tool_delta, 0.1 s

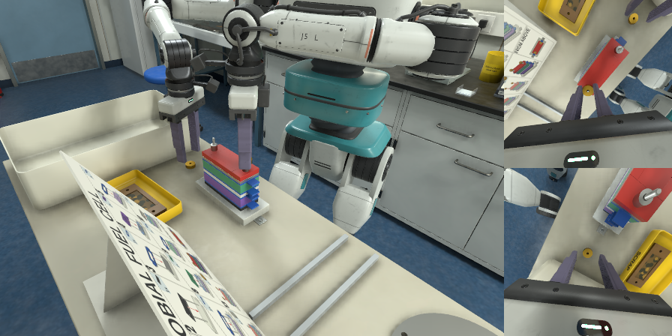R -169 447 738, 0 100 0, -42 0 -91, 54. L -11 356 561, 0 100 0, 5 0 100, 25. Base. Camera 499, 0 56 83, 100 -1 0

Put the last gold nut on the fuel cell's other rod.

R500500503 L500500500500500499487 B500500500
